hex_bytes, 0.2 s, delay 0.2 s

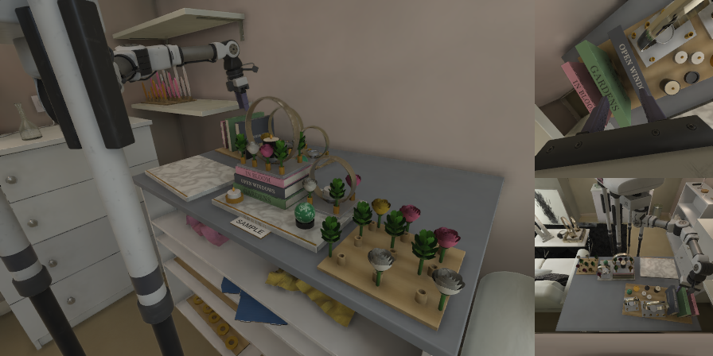R -111 155 1152, 15 98 12, 45 4 -89, 53. Base. Camera 351, -3 39 92, 100 7 0

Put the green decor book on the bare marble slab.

82978783380D81E73D84A800800800
